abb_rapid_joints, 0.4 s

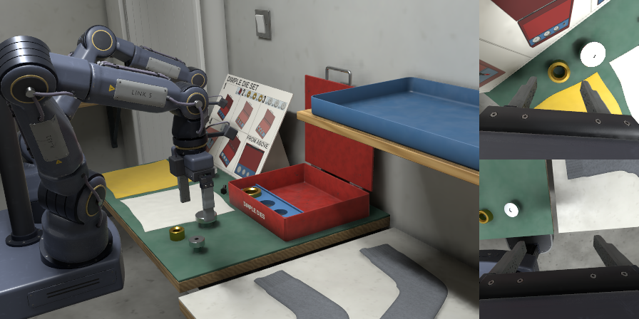R joints -38 -16 -45 122 -33 71 6, 280 -337 1022, 0 0 -100, 0 -100 0, 110. L joints 6 42 0 73 -22 64 -37, 566 291 930, -1 0 -100, -65 -76 0, 70. Torso joints 513. Base. Camera -162 -1421 1514, 43 84 -32, 88 -47 -6
T_ROB_R: MoveAbsJ [-37.7,-16.1,-44.6,122.2,-33.2,70.5,5.7], vmax, fine, tool0;
T_ROB_R: g_MoveTo 110.0;
T_ROB_L: MoveAbsJ [5.9,42.2,-0.5,73.4,-21.8,64.1,-36.8], vmax, fine, tool0;
T_ROB_L: g_MoveTo 70.3;
Set_torso [513.4];
Set_base [0.0,0.0,0.0];

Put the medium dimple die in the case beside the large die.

T_ROB_L: MoveAbsJ [6.9,45.4,-1.0,74.9,-22.4,58.8,-36.3], vmax, fine, tool0;
Set_base [-0.1,0.1,0.0];
